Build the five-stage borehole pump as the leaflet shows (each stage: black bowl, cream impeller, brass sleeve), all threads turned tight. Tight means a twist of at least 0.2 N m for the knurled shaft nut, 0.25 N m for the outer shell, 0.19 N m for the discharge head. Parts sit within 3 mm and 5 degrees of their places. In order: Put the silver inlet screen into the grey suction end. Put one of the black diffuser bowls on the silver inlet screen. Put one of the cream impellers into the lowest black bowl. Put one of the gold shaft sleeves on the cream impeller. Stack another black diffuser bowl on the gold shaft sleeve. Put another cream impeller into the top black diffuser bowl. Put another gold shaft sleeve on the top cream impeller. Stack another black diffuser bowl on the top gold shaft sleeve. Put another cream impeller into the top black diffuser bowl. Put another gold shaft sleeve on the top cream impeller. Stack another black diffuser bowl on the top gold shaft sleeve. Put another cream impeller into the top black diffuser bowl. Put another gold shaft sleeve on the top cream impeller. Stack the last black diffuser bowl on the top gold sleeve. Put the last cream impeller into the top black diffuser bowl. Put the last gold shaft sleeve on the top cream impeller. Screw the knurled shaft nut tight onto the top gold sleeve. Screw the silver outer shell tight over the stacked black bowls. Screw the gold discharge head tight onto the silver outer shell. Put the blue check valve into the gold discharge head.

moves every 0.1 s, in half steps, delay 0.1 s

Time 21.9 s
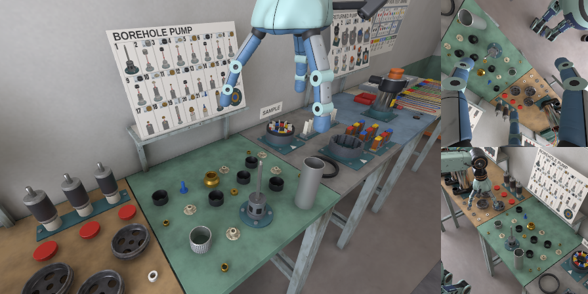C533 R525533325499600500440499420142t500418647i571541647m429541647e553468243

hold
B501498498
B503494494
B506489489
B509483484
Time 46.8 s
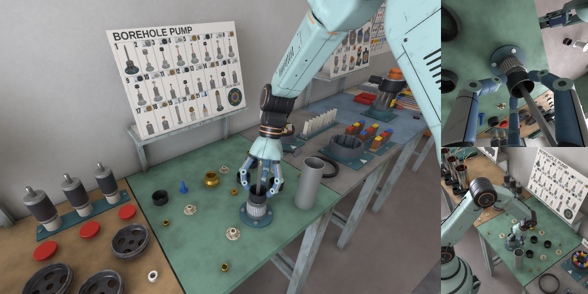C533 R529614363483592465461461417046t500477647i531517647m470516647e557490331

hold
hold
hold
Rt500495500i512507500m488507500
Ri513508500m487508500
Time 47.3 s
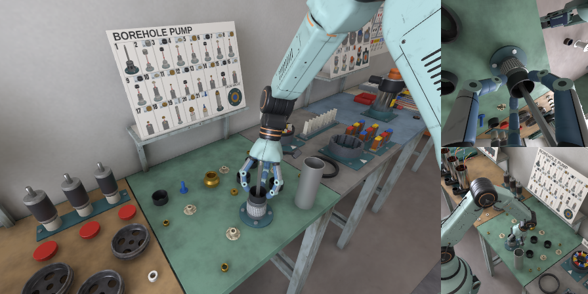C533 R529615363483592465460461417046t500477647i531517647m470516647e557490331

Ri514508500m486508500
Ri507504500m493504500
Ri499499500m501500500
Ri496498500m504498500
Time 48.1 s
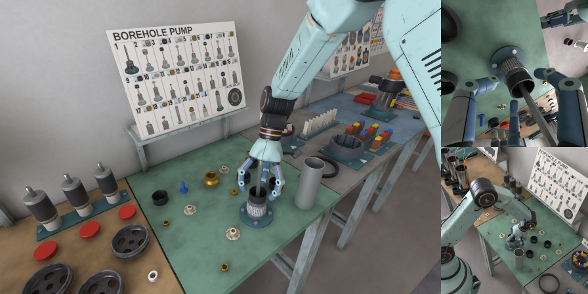C533 R529615363483592465460461417063t500472647i539523647m460523647e557490331

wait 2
R506478514t500493495i490494488m510494488
R512452524500502500500t500496489i490494487m511494487
R510430516504514498500t500498489i494496494m506497494
R506414500506530496500t500503496i494496499m506497499
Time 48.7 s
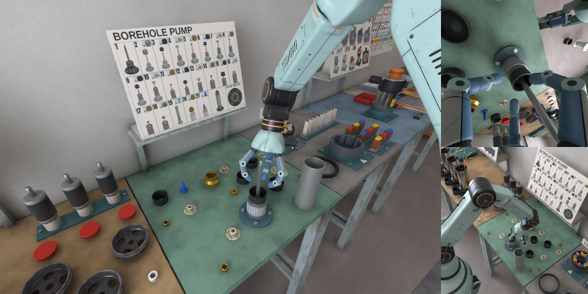C533 R531605366482593467456463418050t500468637i529517636m471517636e560486327

R500412478510546494500t500495501i498499496m502499496
R495426460510556492500t500497499m501499495
R487468440510560490500t500499496
R479510426510564488500t500506495i495497497m505497497
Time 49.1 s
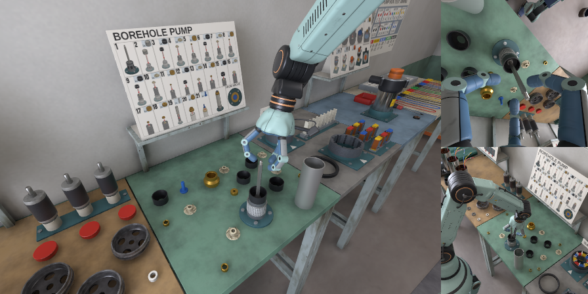C533 R530591361478596481429471436048t500466636i527516633m473516633e564475312

R473544424508570484500t500501498i501500500m500501500
R473564432506574484500m499501501
R469574444504576484500
R465580453502576482500
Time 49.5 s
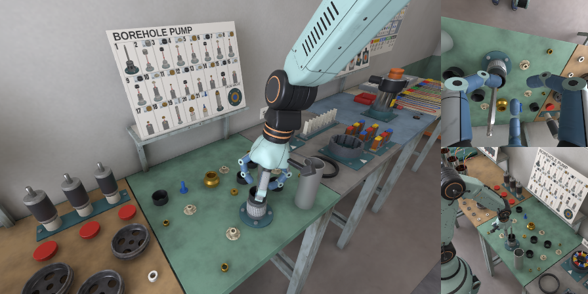C533 R525602345484599497403484481047t500468633i527515632m473516633e564471301

R459582463500570484500t500500499
R456582475498564486500
R454572491496554488500
R456558507496540492500
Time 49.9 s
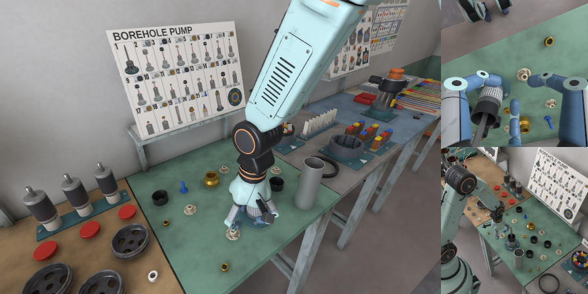C533 R516620338497600501405497530048t500468632i528516632m473516633e550478308

R466540515498524496500
R476524516500510500500
R486510510
hold
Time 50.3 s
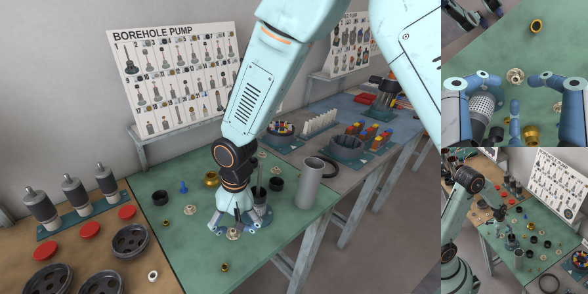C533 R509627341500600500411500545048t500468632i528516632m473516633e539487315

R500500500500500500500
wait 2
R500524500
R500546500
R498546502
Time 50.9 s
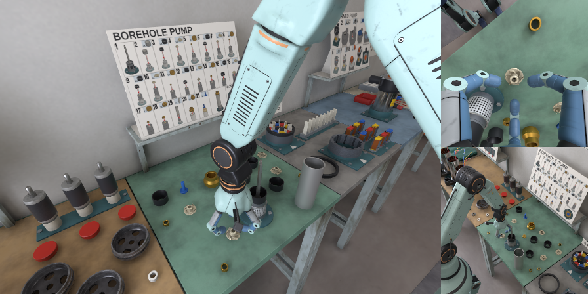C533 R509630341500600500411500545048t500468632i528516632m473516633e538488317

R498536500
R500520500
hold
hold
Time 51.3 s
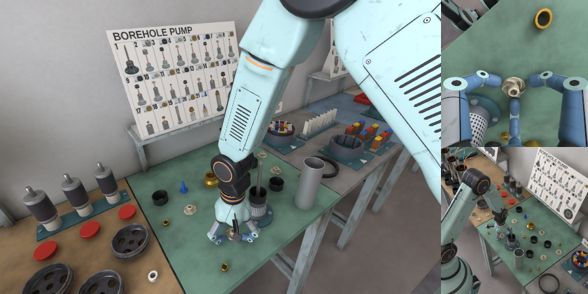C533 R509637341500600500411500545048t500468632i528516632m473516633e534494320

Rt500505500i496498500m504497500
hold
Ri496498500m504497500
Rt500506500i496498500m504498500
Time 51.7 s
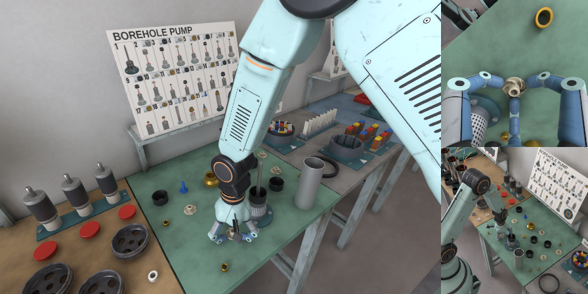C533 R509637341500600500411500545040t500472632i525514632m476514632e534494320

Ri496498500m504498500
Ri496498500m504498500
Rt500499499i498499499m502499499
Rt500501498i495497497m505497497
Rt500504497i493496495m507496495
Ri493496496
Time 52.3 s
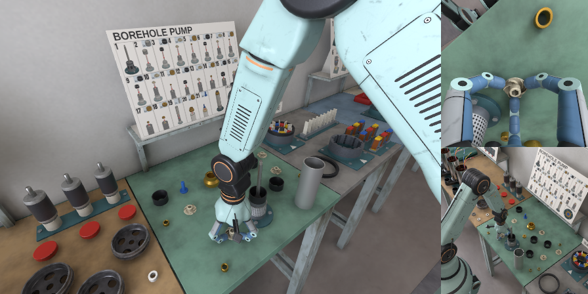C533 R509637341500600500411500545034t500474632i522513632m478512633e534494320

Ri494497497m506497497
hold
hold
R500482500
R502460500500502500500
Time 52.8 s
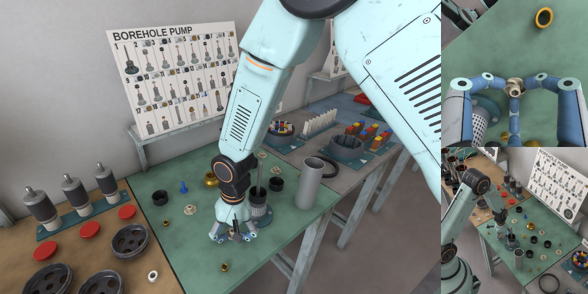C533 R509637341500600500411500545033t500475632i522512632m479512632e534494320

R502440500500506500500
R504426502500512500500
R506412506500518500500
R510402510500522500500
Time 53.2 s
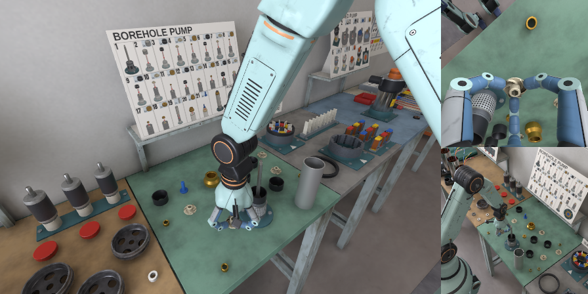C533 R509623342500600500414500550033t500475632i522512632m479512632e541485314

R514398514500526500500
R518400516498526498500
R522404522498526498500
R526406528500528498500
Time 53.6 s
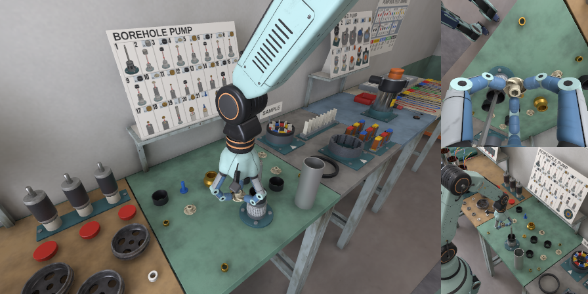C533 R513600345500600500425500566033t500475632i522512632m479512632e554475304

R535410533500526498500
R541420539500522500500
R545440543500520500500
R545462543500514498500
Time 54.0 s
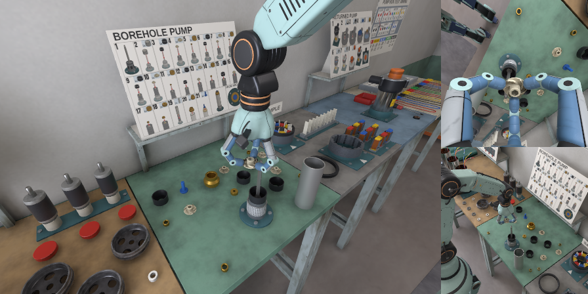C533 R521581353499600500439499579033t500475632i522512632m479512632e564469296

R533494531500508498500
R518516518
R506514508
R502506502
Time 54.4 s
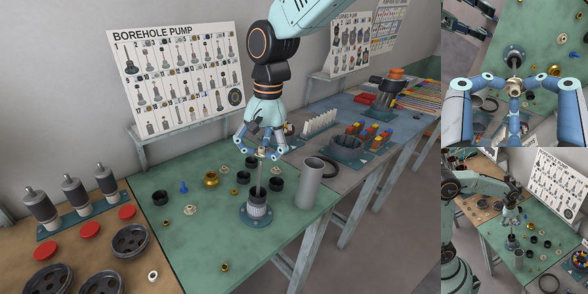C533 R527580358500600500443500582033t500475632i522512632m479512632e566469296

hold
hold
hold
R500516498498498500500
R500532498
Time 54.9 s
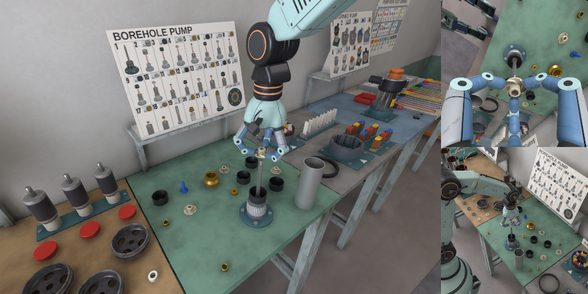C533 R527581358500600500443500582033t500475632i522512632m479512632e566469297

R500534500498498500500
R500530498
R500528500
R500528500
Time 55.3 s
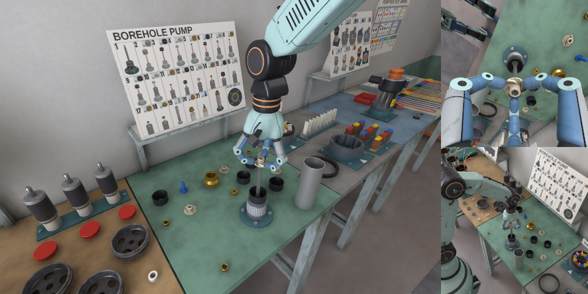C533 R527588358500600498442501581033t500475632i522512632m479512632e563471301

R500538500
R500548500
R500558500
R500562500
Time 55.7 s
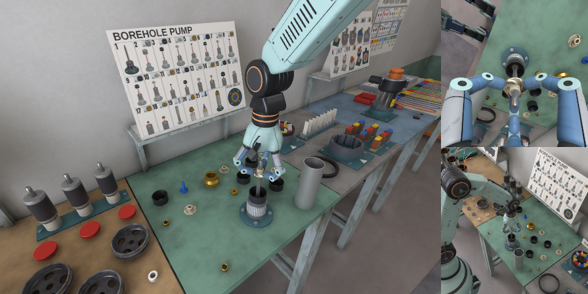C533 R527598358500600498442501581033t500475632i522512632m479512632e560473305

R500552500500500502500
R500534498
R500518498
hold
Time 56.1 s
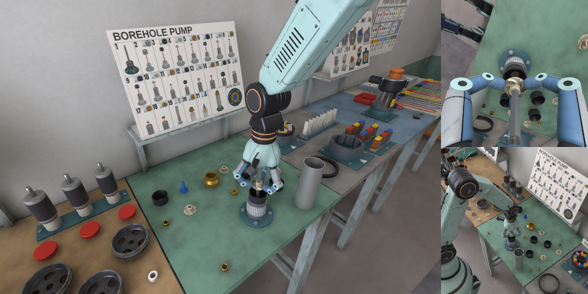C533 R527608358499600498442501581033t500476631i521512632m479512632e557477312

hold
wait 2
R500498500t500501500i497498499m504498499
R500494500t500499500i499500500m501500500
R500478500t500498500i502501500m498501500
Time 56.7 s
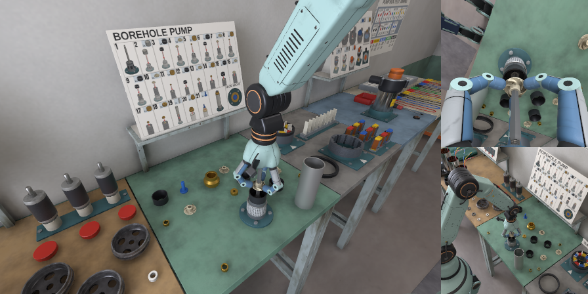C533 R527608358499600498442501581033t500476631i521512632m479512632e556477312

R500460500t500495500i504503500m496502500
R500438500m495503500
R500420500i503502500
R500406498t500498501
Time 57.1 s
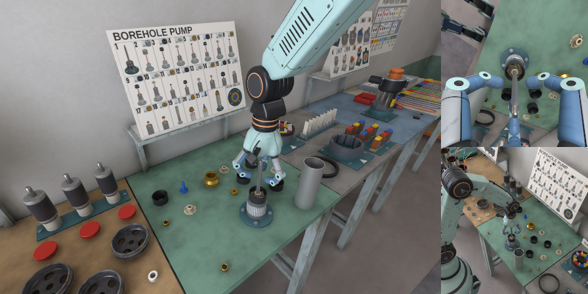C533 R527597358499600499442501581041t500471632i525515632m475514632e560474307

R496406490i501500501
R477438462
R461482435500500498500
R453524423
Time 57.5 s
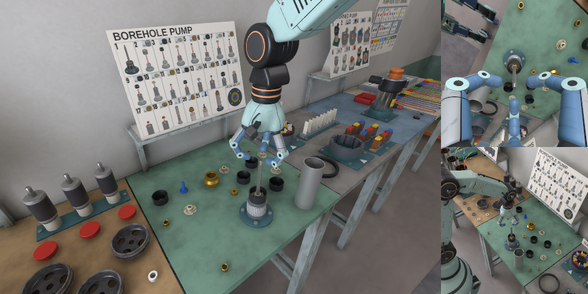C533 R523581350500600499442501581044t500469632i526515633m474515632e566468294

R453550425500502500500
R455568429
R457574431
R461578435
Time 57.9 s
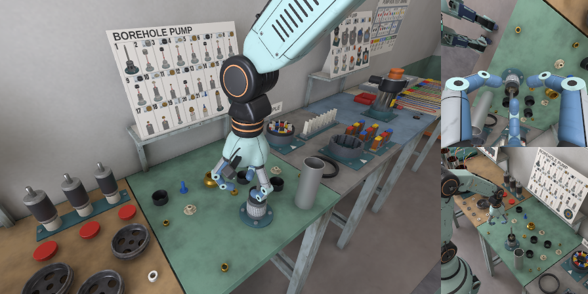C533 R513594334501600500443501582044t500470633i526515633m474515632e560470295

R465582441
R467588445500500502500
R467590449
R475582458
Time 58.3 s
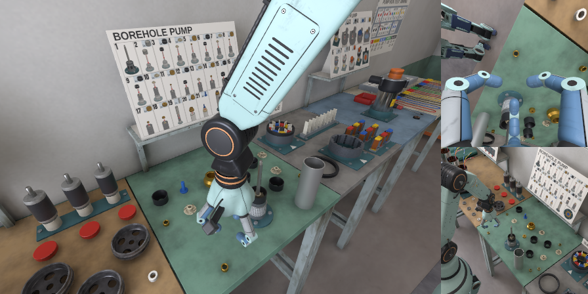C533 R506610323501600500443501582044t500470633i526515633m474515632e550474299

R482576470
R490560482
R496544490
R500522496
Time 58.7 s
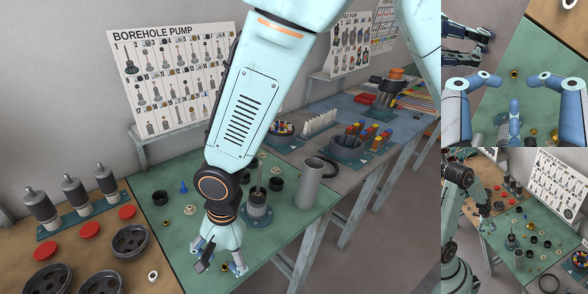C533 R503626317501600500443501582044t500470633i526515633m474515632e537482303

R500506500
hold
hold
hold
R500524500t500509500i495497500m504498500
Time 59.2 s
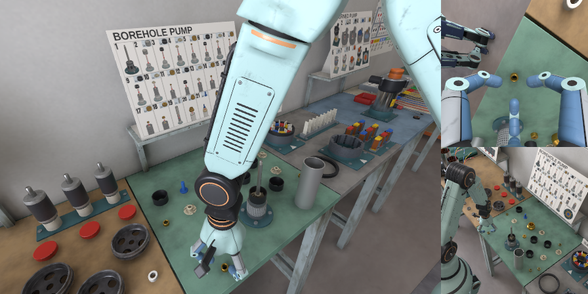C533 R503627317500600500443500582044t500470633i526515633m474515632e535484305

R500548502
R498548502t500505500m504498500
R498534500t500502500i496498500m504498500
R500518500t500499499i498499498m502499499
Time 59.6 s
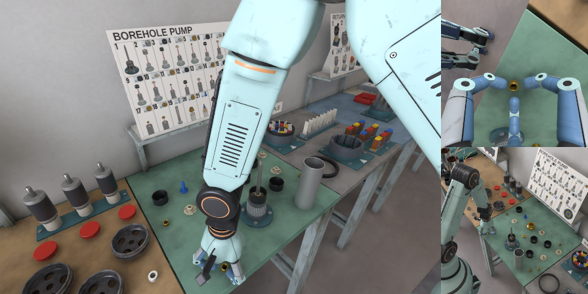C533 R502636317500600500443501582033t500477633i521512633m477513632e529490308

Rt500505497i491495495m509495496
Rt500501499i496498498m504498498
Rt500505498i491495496m509495496
Rt500499501i501501502m499501501
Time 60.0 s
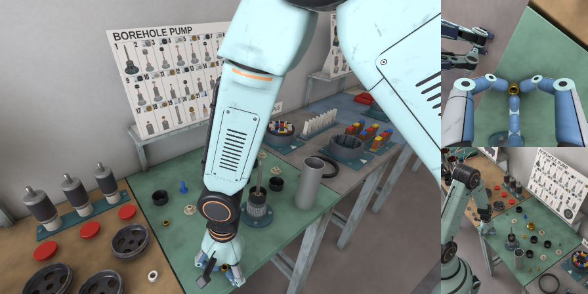C533 R503637317500600500443500582022t500480631i515509630m483509630e528491309

Rt500502502i500500503m501500503
Rt500502502i500500503m501500503
Rt500504501i498499502m502499502
Rt500505501i496498501m504498501
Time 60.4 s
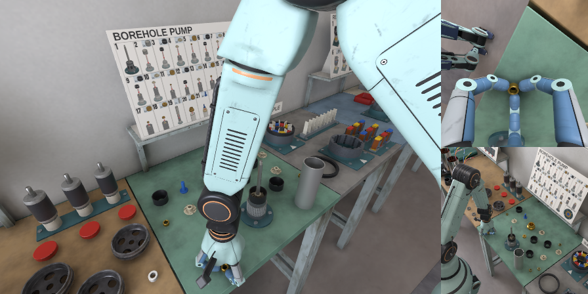C533 R503637317500600500443500582018t500482632i514508632m485509632e528491309

Rt500505500i496498500m504497500
Rt500500499i499499499m501499499
Rt500501498i497498497m503498497
Rt500504497i494496495m506496495
Rt500505497i493496495m507496495
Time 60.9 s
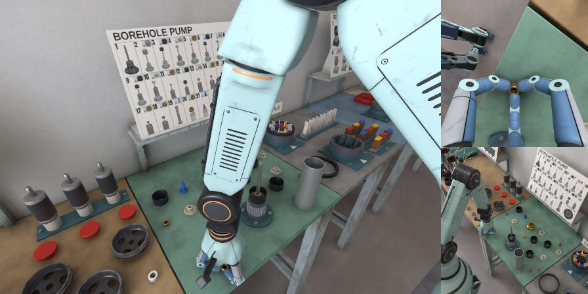C533 R503637317500600500443500582015t500484633i512507633m487508633e528491309

Rt500505497
hold
hold
R500484500
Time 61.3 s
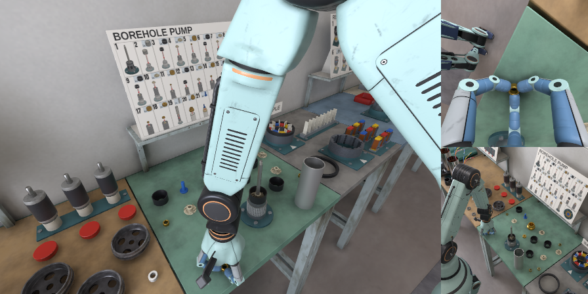C533 R503637317500600500443500582013t500485632i512507632m488507632e528491309

R500464500
R504442504
R508428510
R512418520
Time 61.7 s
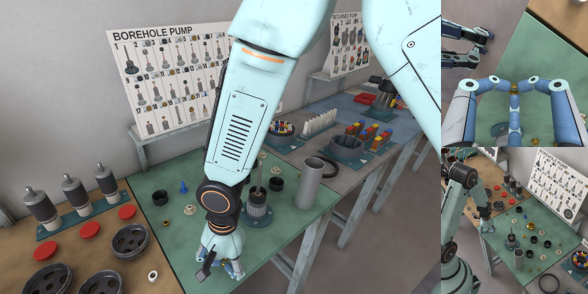C533 R503630318500600500443500582013t500485632i512507632m488507632e533486306

R516412530
R523410540
R529412548
R533420553
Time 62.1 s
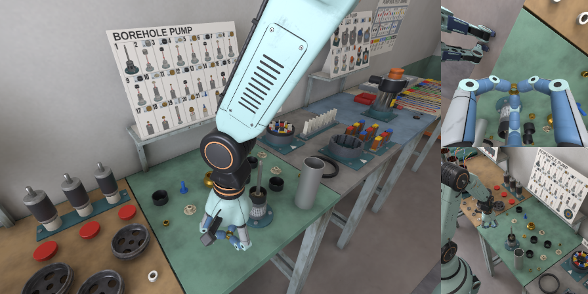C533 R507608325499600500443500582013t500485632i512507632m488507632e553473298

R535422559
R537428561
R539434565
R541440571502502498500
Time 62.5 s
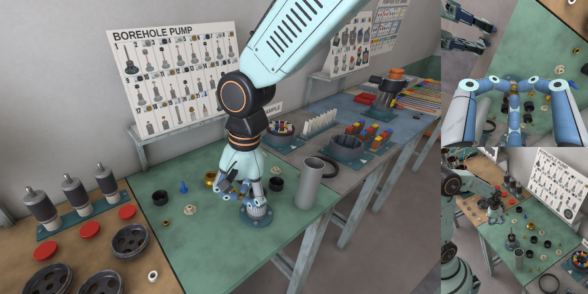C533 R515591338499600499443500582013t500485632i512507632m488507632e563469294

R541448573
R539462567
R535478559
R525496544
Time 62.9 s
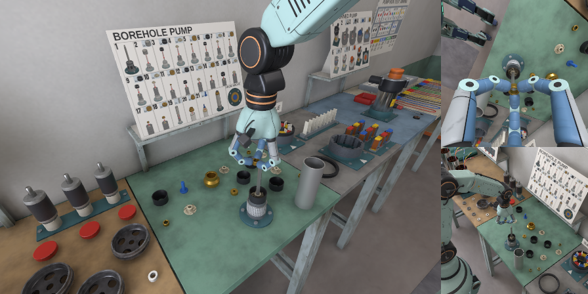C533 R523581352499600500443500582013t500485632i512507632m488507632e566468294

R514510528
R508512514
hold
R500500500
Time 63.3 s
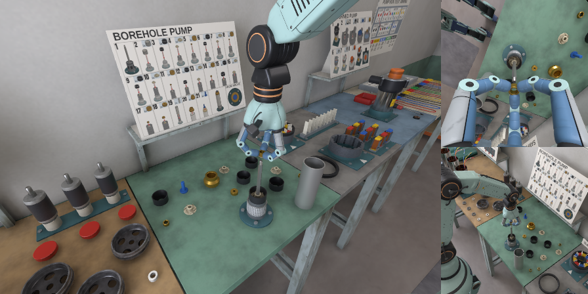C533 R527582359499600500443500582013t500485632i512507632m488507632e565469298

hold
hold
hold
R500514498
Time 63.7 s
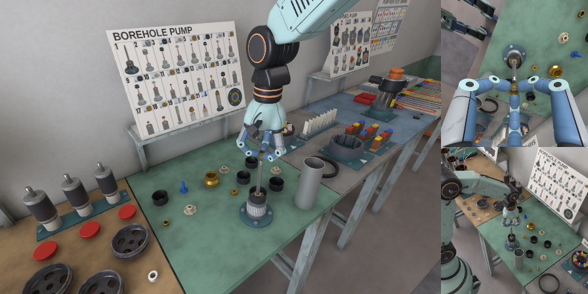C533 R527582359500600500443500582013t500485632i512507632m488507632e565469298

R498526498498500498500
R498528500
R498526500500500500500
R500526500
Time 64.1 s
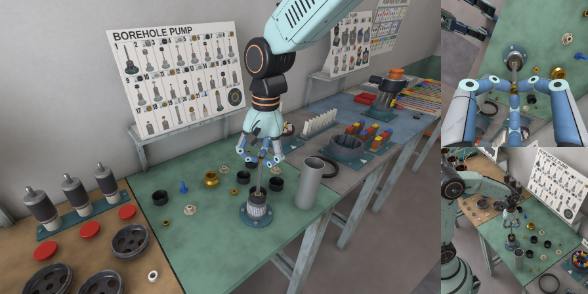C533 R527587358501600499443501582013t500485632i512507632m488507632e563471300

R500530500
R500544500
R500556500
R500558500
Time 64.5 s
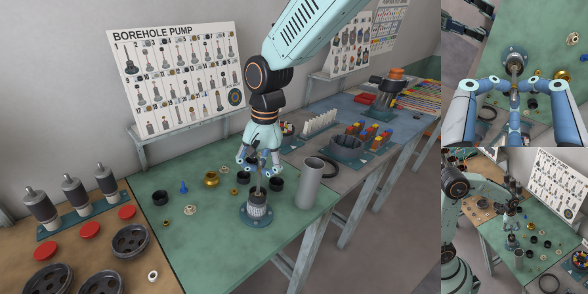C533 R527596358500600499443501582013t500485632i512507632m488507632e561473304

R500556500
R500544500
R500528500
R500514498t500505497i495496497m505496497
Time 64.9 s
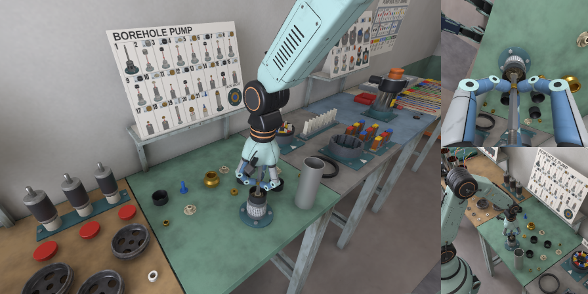C533 R527607358501600499443501582013t500485632i512507632m488507632e557477311

hold
R500500500
hold
hold
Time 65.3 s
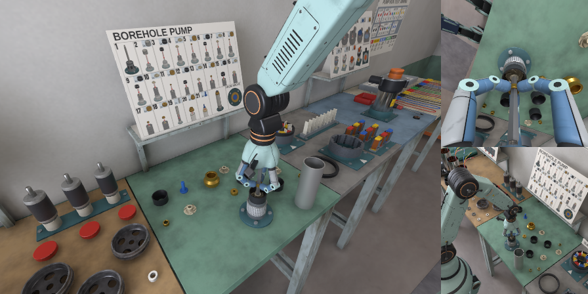C533 R527608358500600500443501582013t500485632i512507632m487507632e556477312

R500498500t500504497i496497497m504497497
R500492500t500501499i498499499m502499499
R500478500t500499500i501501500m499501500
R500460500t500497500i503502500m497502500
R500436500t500495500i504502500m496502500
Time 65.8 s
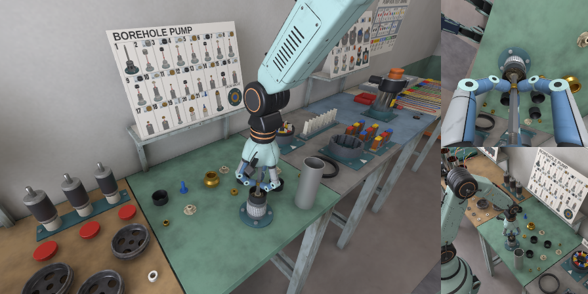C533 R527604358500600500443501582015t500484632i513507632m486508632e558475309

R500418500t500483501i516509500m485508500
R500408502t500482507i520512511m481511511
R500410510500498500500t500480513i517510511
R495446536500496500500i512507510m489507510
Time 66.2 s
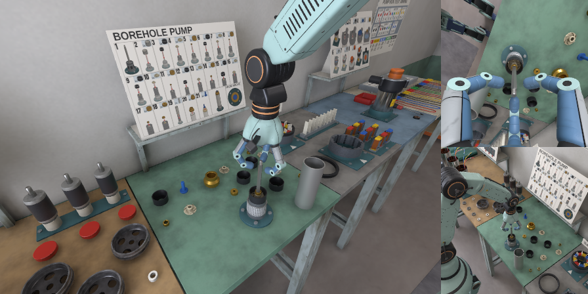C533 R527588359500600500443500582044t500469634i525515635m474515635e563471301

R489492566498494500500
R485538582498492498500t500498502m497502502
R485566580500490498500
R487580574502490500500
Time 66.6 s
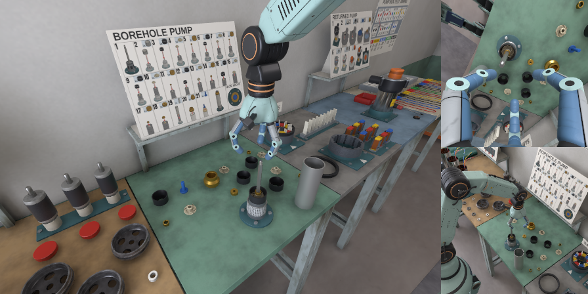C533 R525585371500600499440501580070t500457646i537522645m463521645e561474307

R489584568502490502500
R489586564502490502500
R489592562502490500500
R491584552502490500500
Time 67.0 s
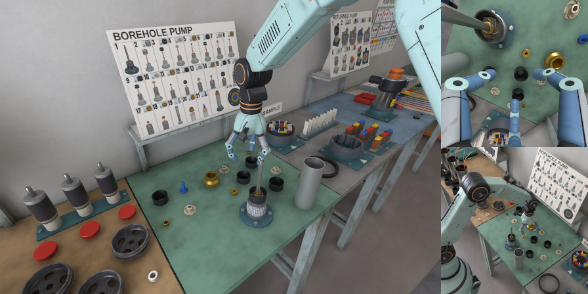C533 R522603386500600499434501575070t500457646i537522645m463522645e553487325

R493574540
R496558526502496502500
R498544514
R498522506
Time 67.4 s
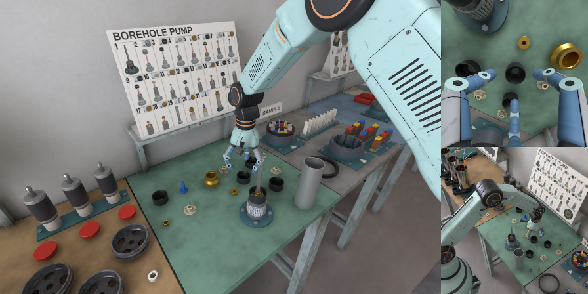C533 R521619395500600499430501571070t500457646i537522645m463522645e549499336

R500506500502500500500
hold
R500500500
hold
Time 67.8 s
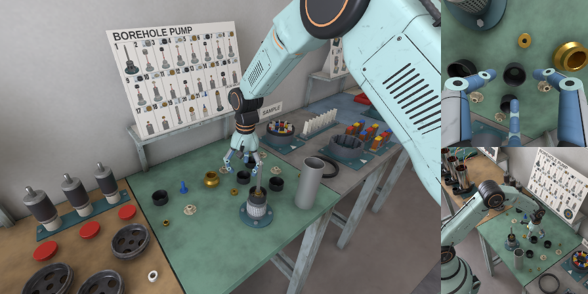C533 R521622396500600500429500571070t500457646i537522645m463522645e548500338

hold
hold
R500522500
R498542502
R498542502
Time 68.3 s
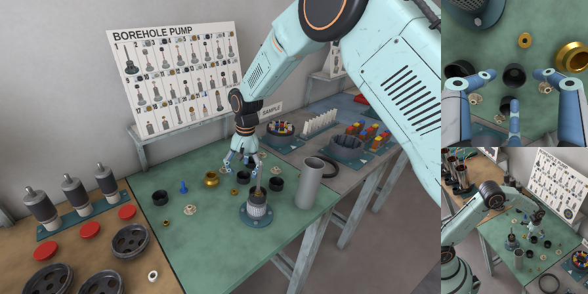C533 R520627396500600500429500571070t500457646i537522645m463522645e547503339

R498530502
R500516500
hold
hold
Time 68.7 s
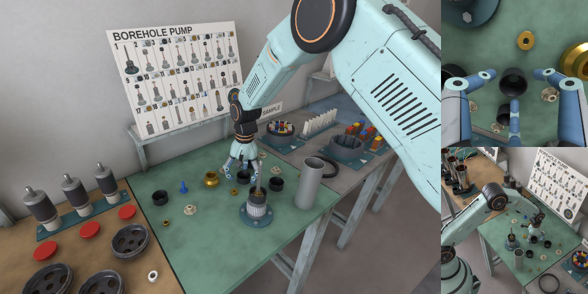C533 R520631396500600500429500571070t500457646i537522645m463522645e547506341

Rt500511501i490494502m509494502
hold
Ri492495501m508495501
hold
